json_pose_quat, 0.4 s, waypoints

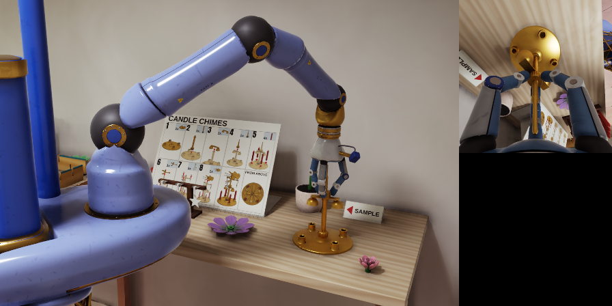R 603 -64 149, 0 0 -100, -90 43 0, 21, tips 0 -20 146, 16 9 146, -15 9 146. Base. Camera -286 -985 598, 52 81 -27, 85 -53 1
{"arm": {"position": [0.603, -0.064, 0.149], "rotation": [0.000, 0.532, -0.847, -0.002], "gripper": 0.021, "thumb": [0.000, -0.020, 0.146], "index": [0.016, 0.009, 0.146], "middle": [-0.015, 0.009, 0.146]}, "base": [0.000, 0.000, 0.000]}

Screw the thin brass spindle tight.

{"arm": {"position": [0.602, -0.064, 0.150], "rotation": [0.002, 0.123, -0.992, -0.002], "gripper": 0.007, "thumb": [0.000, -0.009, 0.142], "index": [0.005, 0.002, 0.140], "middle": [-0.002, 0.001, 0.139]}}
